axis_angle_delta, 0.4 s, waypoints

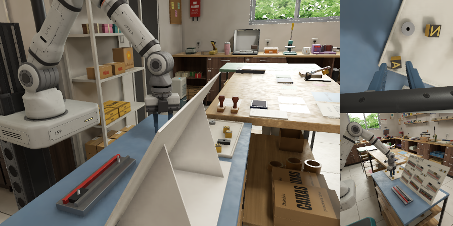R 572 69 53, 0 0 -100, 84 54 0, 34. Base. Camera 956 -589 364, -45 83 -31, 88 47 -3

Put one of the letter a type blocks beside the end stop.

position: -0.1 0.0 -1.9
